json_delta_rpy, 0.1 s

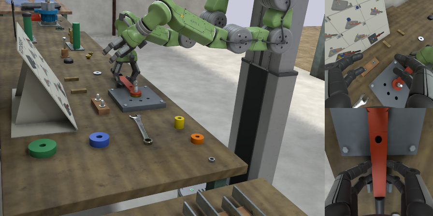R 552 -126 929, 0 4 -100, 100 0 0, 27, tips 18 -21 145, 18 22 145, -18 22 146, -18 -21 145. L 656 30 1095, 52 -49 -70, -69 -72 0, 68, tips 19 41 140, 18 -43 140, -18 -43 140, -18 43 140. Base. Camera 1017 1225 1424, -40 -83 -39, -91 41 7

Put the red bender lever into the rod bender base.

{"right": {"grip": 0.09}, "left": {"grip": 0.96, "index": {"index_x": 0.0, "index_y": -3.1, "index_z": -0.4}, "middle": {"middle_x": 0.0, "middle_y": -3.1, "middle_z": -0.4}, "ring": {"ring_x": 0.0, "ring_y": 3.1, "ring_z": -0.4}}}
